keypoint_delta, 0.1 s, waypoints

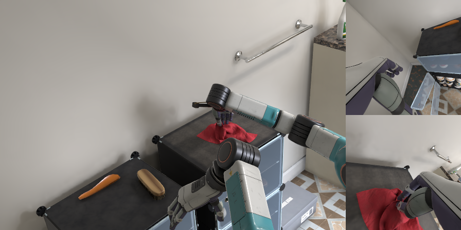R 82 997 1485, 1 100 6, 18 -6 98, 0, tips 15 41 123, 21 53 121, 4 50 124, -12 48 119, -28 49 106. L -26 809 797, 0 100 0, 100 0 -6, 93, tips 15 10 122, 21 -103 119, 4 -105 123, -13 -106 119, -28 -102 98. Camera 1057, -6 54 84, 99 10 0

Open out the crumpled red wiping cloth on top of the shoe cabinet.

R500497500499500496500499504t501517492i499492497m501493496r500501500 L500500500
